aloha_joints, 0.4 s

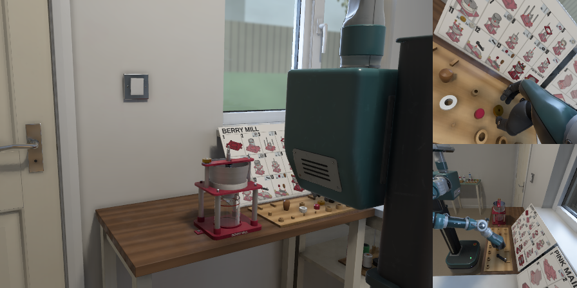R joints 91 83 -119 108 47 -37 57, 490 -391 43, 0 0 -100, 99 -13 0, 35, tips 14 22 124, 24 72 125, 6 72 125, -10 40 66, -21 39 60. Torso joints 673. Base. Camera -410 549 445, 86 -49 -18, -49 -87 2
[1.595, 1.444, -2.080, 1.878, 0.813, -0.646, 0.999, 0.36, 0.014, 0.022, 0.124, 0.024, 0.072, 0.125, 0.006, 0.072, 0.125, -0.010, 0.040, 0.066, -0.021, 0.039, 0.060, 0.673, 0.000, 0.000, 0.000]

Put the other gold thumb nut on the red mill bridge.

[1.548, 1.426, -2.087, 1.857, 0.743, -0.595, 1.063, 0.37, 0.014, 0.021, 0.124, 0.024, 0.072, 0.125, 0.006, 0.072, 0.125, -0.010, 0.040, 0.065, -0.021, 0.039, 0.060, 0.673, 0.000, 0.000, 0.000]
